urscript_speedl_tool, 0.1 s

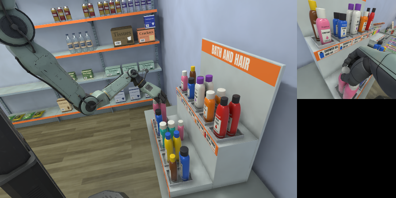R 28 546 918, 39 87 29, 61 -1 -79, 22, tips 20 34 148, 31 75 150, 8 77 150, -14 52 68. Base. Camera 748, -6 50 86, 99 12 0

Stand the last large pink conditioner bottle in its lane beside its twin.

speedl(in_tool([0.004, 0.001, -0.003, 0.00, 0.00, 0.00]), a=5)
rq_move(207)
set_thumb([-0.005, -0.050, 0.010])
set_index([0.008, 0.023, 0.007])
set_middle([0.001, 0.027, 0.006])
set_ring([0.000, 0.000, 0.000])
set_base([0.000, 0.000, 0.00])
